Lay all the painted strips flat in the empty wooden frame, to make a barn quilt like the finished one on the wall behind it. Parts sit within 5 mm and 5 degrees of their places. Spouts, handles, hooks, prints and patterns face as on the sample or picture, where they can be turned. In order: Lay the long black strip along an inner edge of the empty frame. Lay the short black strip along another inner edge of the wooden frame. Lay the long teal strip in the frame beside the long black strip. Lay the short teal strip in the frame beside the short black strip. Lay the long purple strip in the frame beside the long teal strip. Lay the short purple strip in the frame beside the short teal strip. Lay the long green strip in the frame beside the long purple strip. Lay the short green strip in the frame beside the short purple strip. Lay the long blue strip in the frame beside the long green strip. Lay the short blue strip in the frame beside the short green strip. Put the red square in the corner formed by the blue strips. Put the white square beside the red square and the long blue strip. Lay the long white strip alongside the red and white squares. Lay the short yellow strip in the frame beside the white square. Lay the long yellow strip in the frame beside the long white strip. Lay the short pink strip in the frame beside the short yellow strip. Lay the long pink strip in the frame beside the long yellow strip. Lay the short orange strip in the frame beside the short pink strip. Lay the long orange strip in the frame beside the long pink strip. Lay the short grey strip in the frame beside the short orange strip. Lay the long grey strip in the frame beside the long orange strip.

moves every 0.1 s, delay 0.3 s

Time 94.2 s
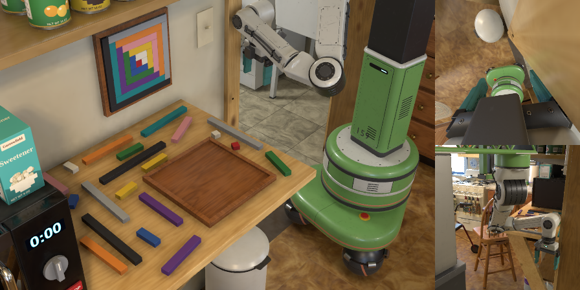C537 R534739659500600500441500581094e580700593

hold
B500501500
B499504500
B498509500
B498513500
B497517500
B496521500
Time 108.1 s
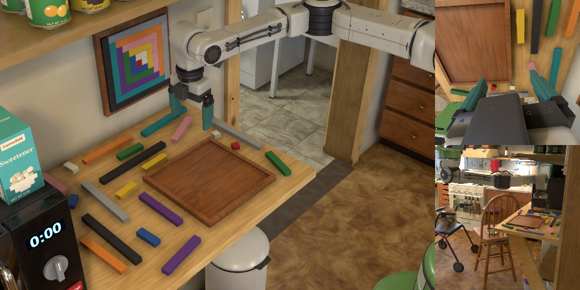C537 R481705542500600500420500560094e563642568

B532511489
B530510490
B527510491
B525509491
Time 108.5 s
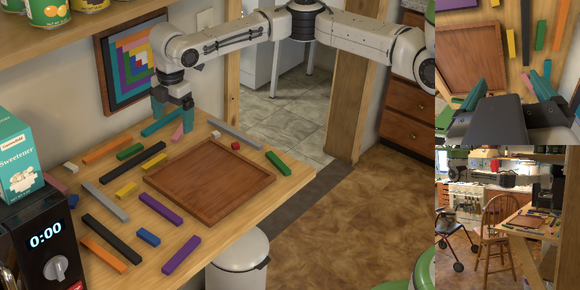C537 R470705539500600500422500563094e553642562

B523508492
B521507493
B518506494
B515506495
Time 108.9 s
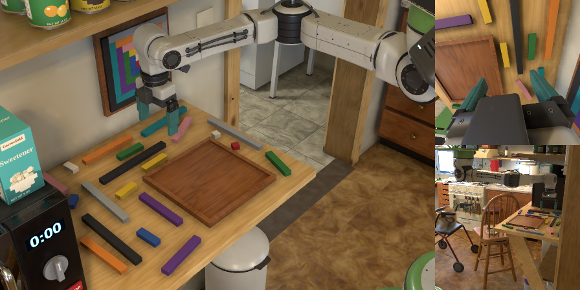C537 R462705537500600500424500565094e546642559

B513505496
B510503497
B506502498
B503501498
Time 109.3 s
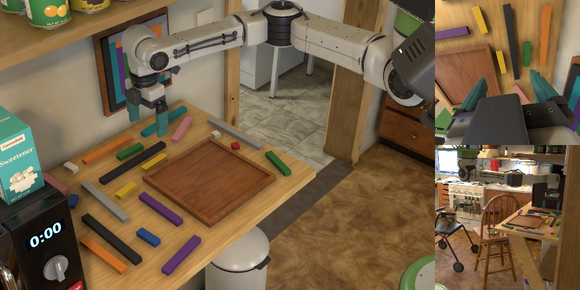C537 R456705535500600500425500566094e539642555

hold
hold
hold
hold
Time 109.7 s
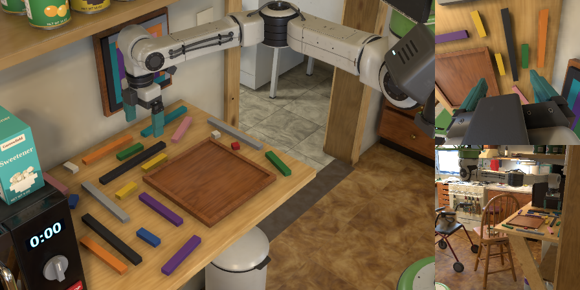C537 R454705535500600500426500567094e538642555

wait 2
R498506500500500500460
R496513501500500500460
R493521501500500500460
R491525501500500500460
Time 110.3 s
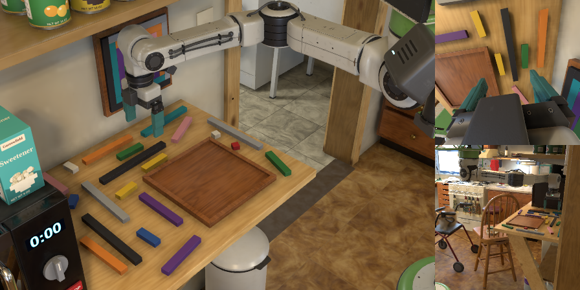C537 R454705535500600500426500567094e538643555

R491528500500500500460
R491527501501500500460
R494521501501500500466e494508492
R496514500
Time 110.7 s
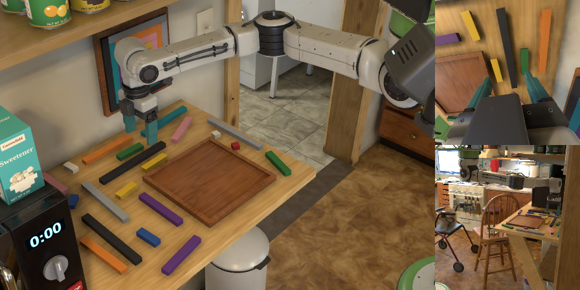C537 R450716536500600499425501567064e535649551

R498507500
R499504500
R500501500
hold
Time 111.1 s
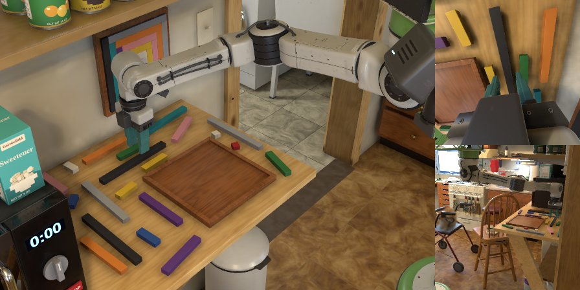C537 R448723536500600500425500567030e533652548

hold
hold
R500507500
R500514500
R500516500
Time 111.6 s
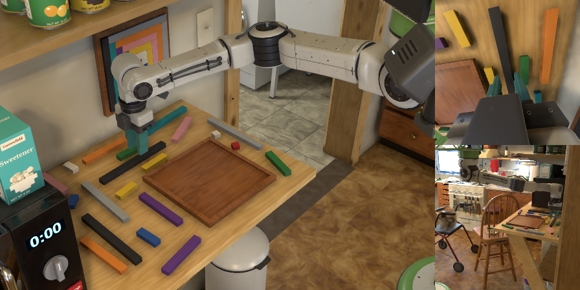C537 R448723536500600500425500567030e533652548

R500512500
R500508499
R500504500
R500502500
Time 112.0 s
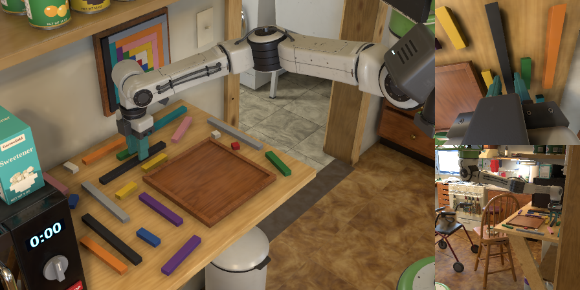C537 R448729536500600500426500567030e532655547

hold
hold
hold
R501499500500499500470
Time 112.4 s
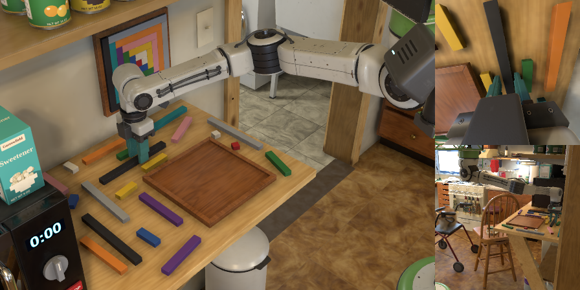C537 R448730536500600500425500567030e532656547

hold
hold
hold
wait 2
R500495500
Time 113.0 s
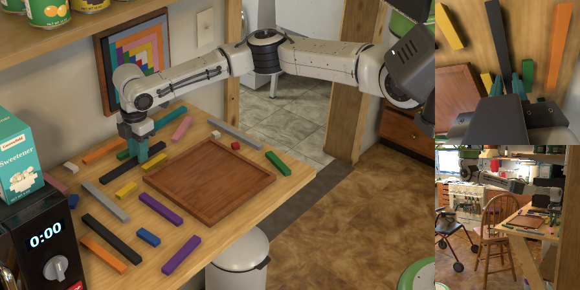C537 R448730536500600500425500566020e532656547

R500487500
R504478498
R512471495500501500500e509483514
R524472489e518483521
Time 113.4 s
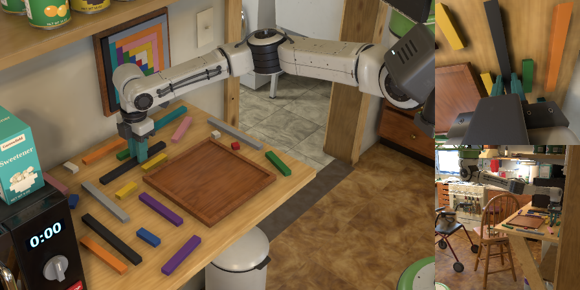C537 R448729536500600500425500566019e533655547

R538478482500501499500e527487526
R548486476e530494526
R552492475501501498500e530497523
R553497474e527499519
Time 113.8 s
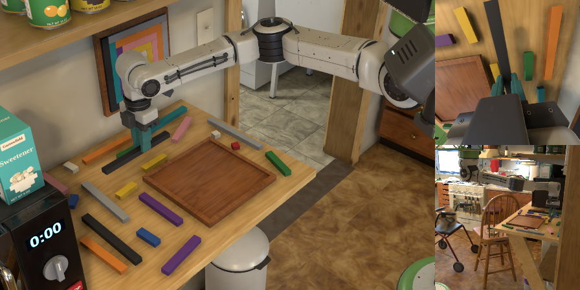C537 R455718533500600501426499567019e540649556

R553499474e526499517
R553500474500501498500
R553501474501501498500
R553502473
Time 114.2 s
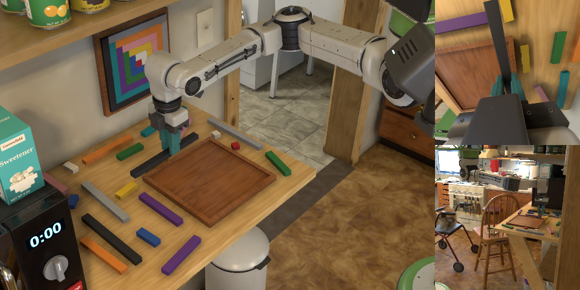C537 R477715522501600502426499568019e552648565

R553504473500501499500
R549505476500501499500
R541506479500501498500e510504504
R531507485
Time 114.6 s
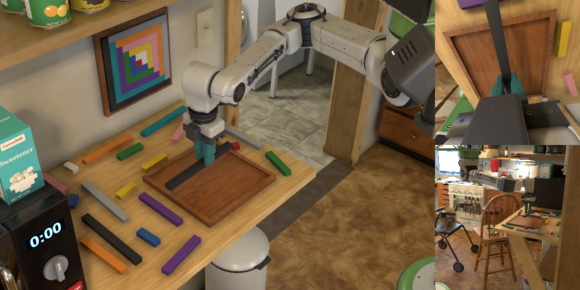C537 R499715512502600504427499568019e561650569

R520508490
R512507494
R505505497501500500500
R502503499
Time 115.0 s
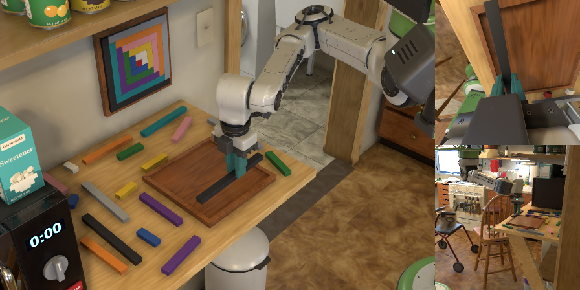C537 R515718504504600504428500569019e565652571

R500501500500500500500
hold
hold
hold
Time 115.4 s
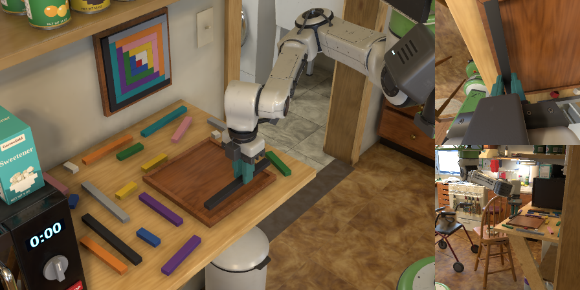C537 R517720503504600505428500569019e564653570

R500505500
R501511501
R501512500
R500510499
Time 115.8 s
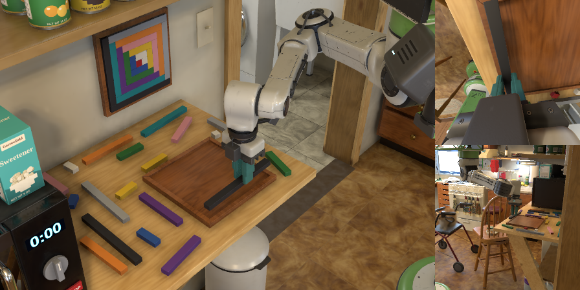C537 R517720503504600504428500569019e565654570

R498506498
R497503497
R497501497
R498502498499500501500
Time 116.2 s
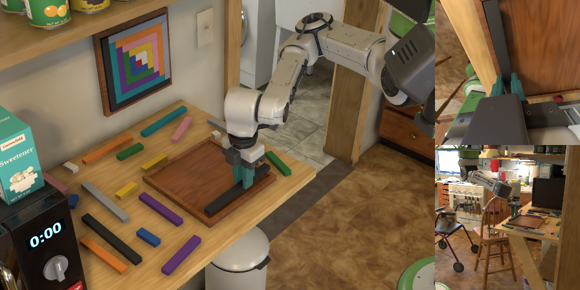C537 R517725503504600504428500569019e565657570

R500503499498500502500
R501503499497500503500
R502503498498500503500
R503503498498500502500
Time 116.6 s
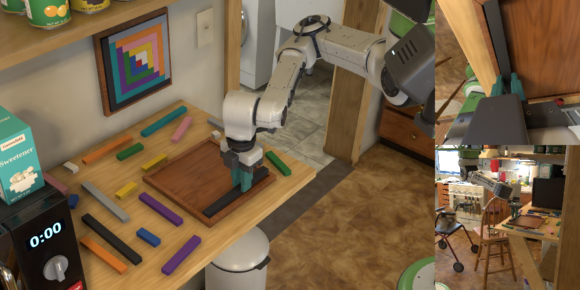C537 R516726502503600503428500569019e565658570

R503502498
hold
R502501500
hold
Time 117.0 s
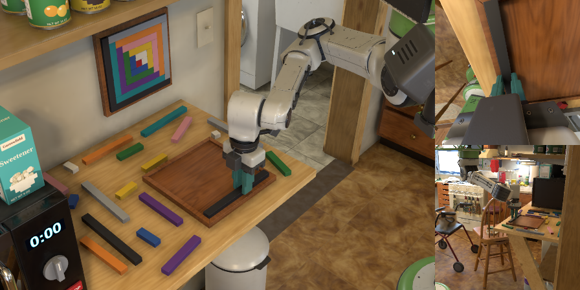C537 R517728501500600500428500569019e568660570

R501501500
hold
hold
R501501500500499500511
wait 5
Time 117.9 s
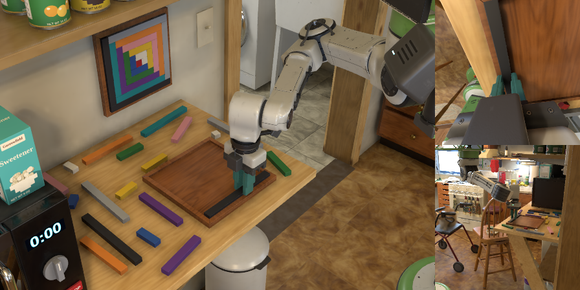C537 R517728501500600500428500570019e568660570

R499495500500501500500
R498486499500503500500
R491480495500508500500
R479479489500515500500
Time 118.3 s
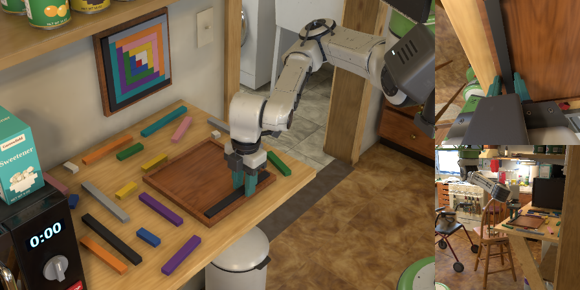C537 R518728501500600500428500569030e568660570

R465482482500522500500
R454488476500527500500e455500477
R447493472500530500500e451503470
R445495472500532500500e453503467
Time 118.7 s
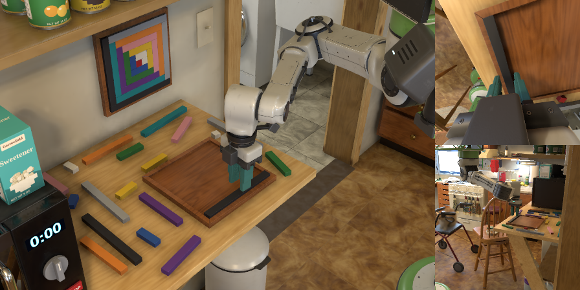C537 R511720498500600500440500580030e559658567

R446497472500532500500e457503465
R445499472500531501500e459503462
R445500471500531501500e462502460
R445501471500532501500e464501457
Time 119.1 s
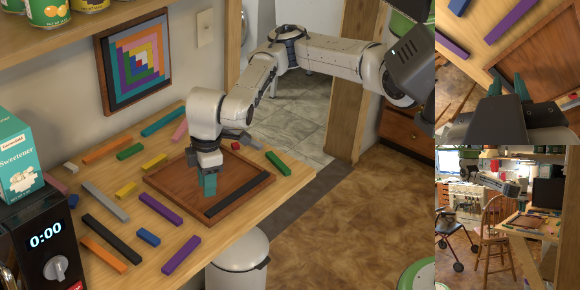C537 R490717487501600500480500598030e539659553

R445502472500532501500e467501454
R445504472500531501500e469500450
R449505474500529501500e473498450
R457506478500525501500e479499455
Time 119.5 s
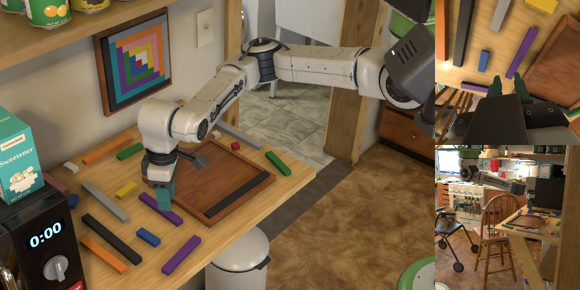C537 R467717474501600500526500597030e523660534

R467508485500519501500e486500464
R478510491500513501500
R488509496500508502500
R495506499
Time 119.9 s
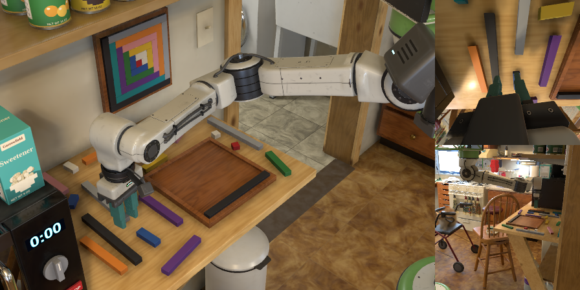C537 R447720463501600500561499579030e514659514

R498502500
hold
hold
hold
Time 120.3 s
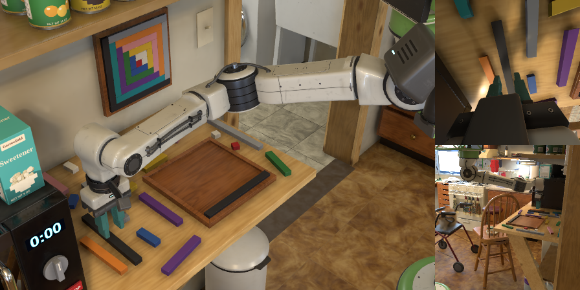C537 R442723461500600500569500572030e513660511

R500507501
R500514501
R500516500
R499512500
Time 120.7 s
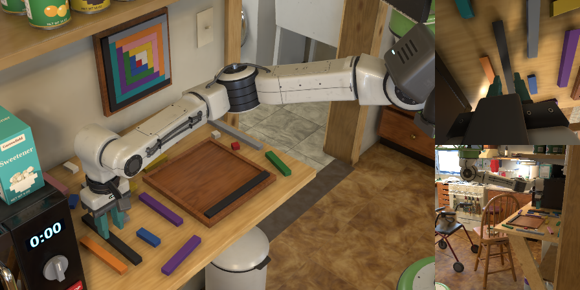C537 R442724461499600500569501573030e513661511

R499507500
R500504500
hold
R500501501
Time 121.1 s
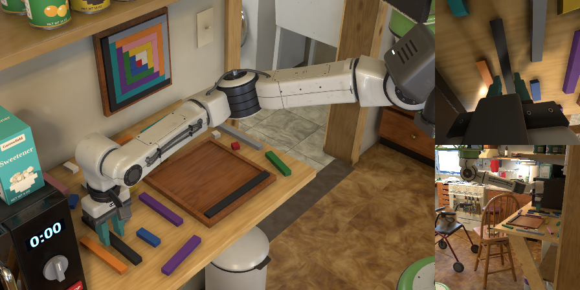C537 R442730461500600500569500573030e514664509

hold
hold
hold
R501500500500500499470
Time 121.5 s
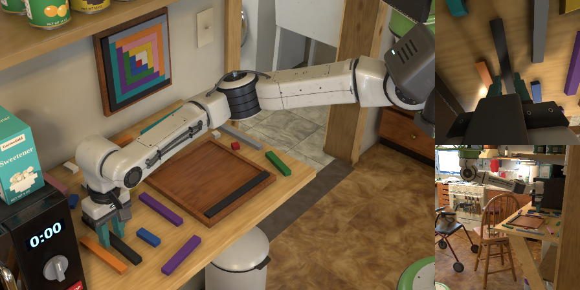C537 R442730462499600500569501573030e514664509

hold
hold
R500499500
hold
hold
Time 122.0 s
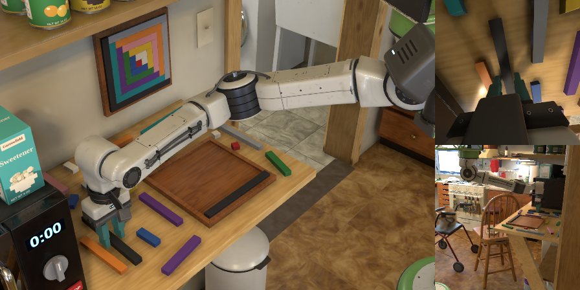C537 R442730462500600500569500573024e514664509

R500494500
R500486500
R503477503501500501500e500489510
R509471510e503486521
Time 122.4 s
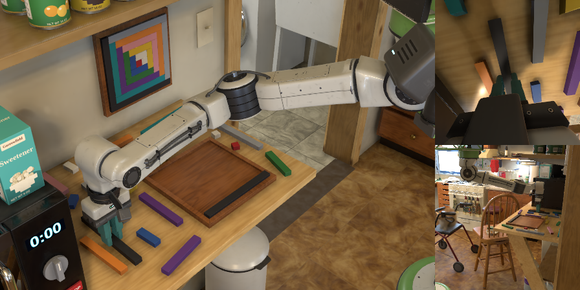C537 R442730462500600500569500573019e514664509

R519472520501500501500e510489535
R531480532e519496548
R539489539501500501500e526503553
R542496542e531506552
